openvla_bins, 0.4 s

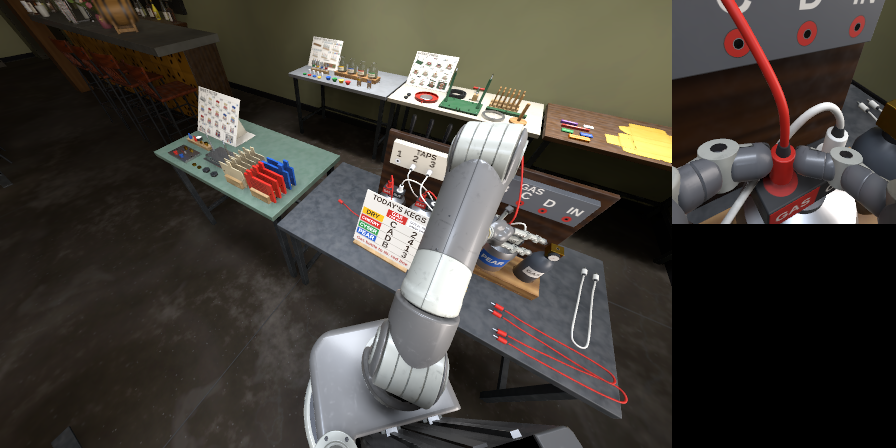R 656 9 854, 85 -9 51, 43 68 -59, 12, tips 0 -20 157, 30 108 170, 0 16 160, -30 106 170. Base. Camera 1669, 0 -64 -77

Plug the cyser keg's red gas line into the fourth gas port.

127 128 127 101 96 147 39 128 124 129 128 129 128 128 132 129 128 136 122 128 128 128
